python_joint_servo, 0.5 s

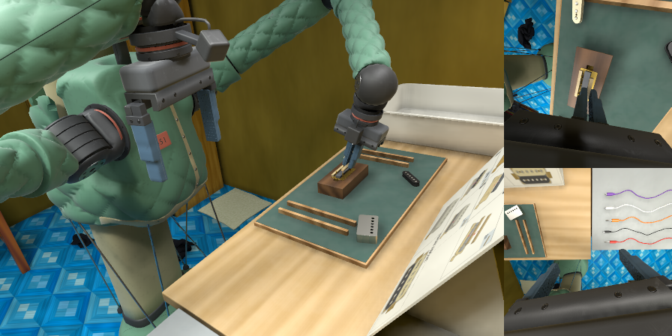R joints 130 70 -97 118 -63 110 -128, 560 -400 329, 0 0 -100, 0 -100 0, 110. L joints 123 31 -123 111 127 -78 141, 638 88 80, -30 6 -95, 93 -21 -31, 5. Torso joints 468. Camera 866 -745 515, -47 76 -45, 88 46 -13
right.servo_j([2.276, 1.229, -1.699, 2.060, -1.101, 1.922, -2.241])
right.gripper.move(0.110)
left.servo_j([2.144, 0.548, -2.151, 1.946, 2.219, -1.361, 2.452])
left.gripper.move(0.005)
torso.move(0.468)

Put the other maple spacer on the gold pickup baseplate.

left.servo_j([2.141, 0.549, -2.153, 1.946, 2.215, -1.360, 2.454])
left.gripper.move(0.000)
